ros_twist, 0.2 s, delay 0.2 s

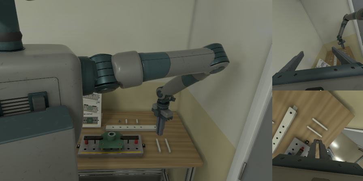R 256 -640 129, 0 0 -100, -100 -9 0, 13. L 597 49 616, 4 -100 -7, -94 -1 -35, 128. Base. Camera -497 -53 805, 80 -44 -41, -46 -89 6

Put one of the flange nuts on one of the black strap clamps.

right_twist: {linear: {x: 0.061, y: 0.094, z: -0.002}, angular: {x: -0.01, y: 0.02, z: 1.08}}
right_gripper: {position: 0.010}
left_twist: {linear: {x: 0.000, y: 0.000, z: 0.000}, angular: {x: 0.00, y: 0.00, z: 0.00}}
left_gripper: {position: 0.128}
cmd_vel: {linear: {x: 0.000, y: 0.000}, angular: {z: 0.00}}
